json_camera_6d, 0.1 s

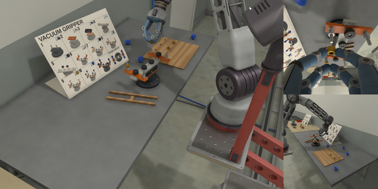R 40 -269 1192, -31 95 7, 88 31 -36, 12, tips 19 -13 146, 18 16 146, -18 4 147, -18 -7 146. Base. Camera 750, 0 -76 -65
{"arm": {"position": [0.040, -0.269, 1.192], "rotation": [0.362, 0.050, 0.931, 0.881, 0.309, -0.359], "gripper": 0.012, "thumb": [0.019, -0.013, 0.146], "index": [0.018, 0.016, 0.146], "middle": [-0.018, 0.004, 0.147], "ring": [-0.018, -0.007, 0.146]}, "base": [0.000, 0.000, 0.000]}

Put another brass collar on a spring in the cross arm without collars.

{"arm": {"position": [0.041, -0.265, 1.195], "rotation": [0.362, 0.050, 0.931, 0.881, 0.309, -0.359], "gripper": 0.000, "thumb": [0.019, -0.005, 0.143], "index": [0.018, 0.003, 0.141], "middle": [-0.018, -0.010, 0.140], "ring": [-0.018, 0.005, 0.140]}, "base": [0.000, 0.000, 0.000]}
